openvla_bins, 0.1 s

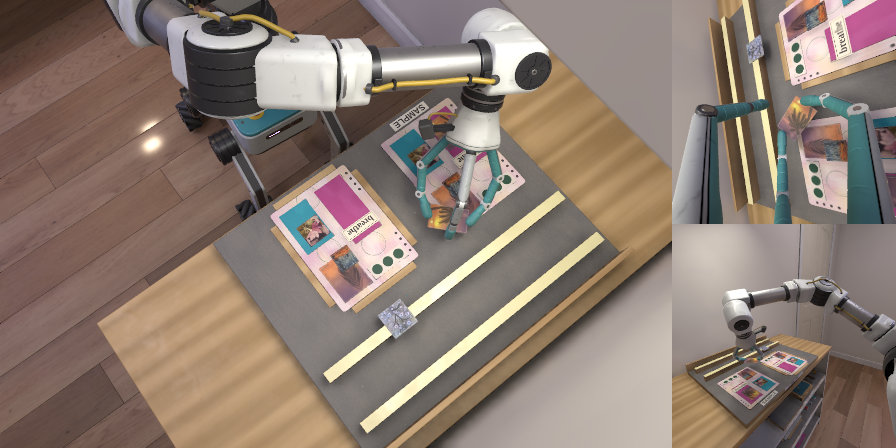R 183 -4 965, -11 82 57, 15 -55 82, 58, tips 0 -33 198, 34 16 199, -33 15 199. Base. Camera 997, 0 -31 -95

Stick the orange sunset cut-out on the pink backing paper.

113 125 129 128 133 141 63 128 128 128 128 128 128 128 128 128 128 128 128
